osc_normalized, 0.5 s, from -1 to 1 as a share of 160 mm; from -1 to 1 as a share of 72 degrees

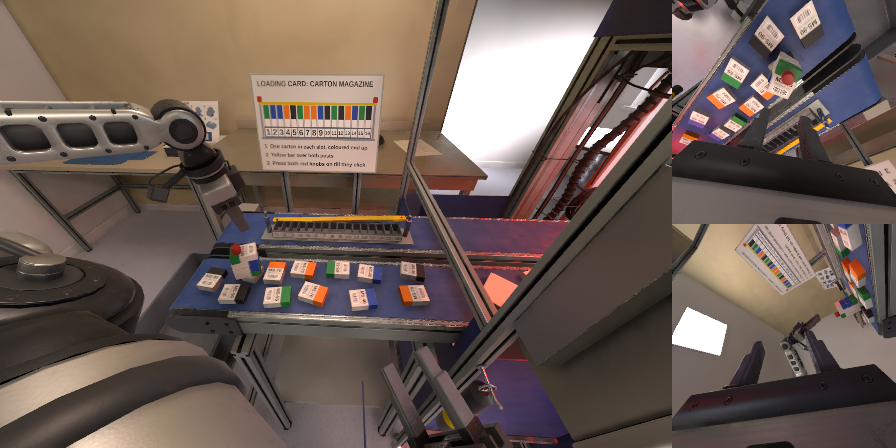R 252 43 1054, 47 84 26, -24 40 -88, 57. L 304 452 1079, 22 1 -98, 38 92 9, 40. Base. Head 36 38. Camera 110 50 1372, 64 46 -61, 59 -81 0

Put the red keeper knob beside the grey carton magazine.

[0.000, 0.000, 0.000, 0.000, 0.000, 0.000, -0.04, -0.158, 0.074, -0.153, -0.062, -0.019, 0.143, 0.28, 0.000, 0.000, 0.000, 0.000, 0.000]
